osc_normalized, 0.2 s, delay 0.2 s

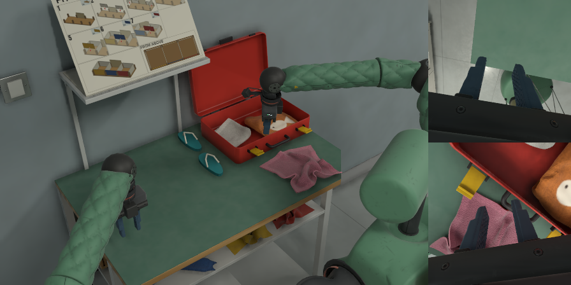R 792 -187 940, 17 -3 -99, 78 -60 15, 32. L 616 434 941, -1 0 -100, 1 -100 0, 36. Camera -408 791 1978, 69 -43 -58, -55 -83 -3

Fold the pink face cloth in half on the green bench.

[-0.086, -0.009, -0.004, 0.026, 0.058, -0.209, 0.41, 0.000, 0.000, 0.000, 0.000, 0.000, 0.000, 0.34]
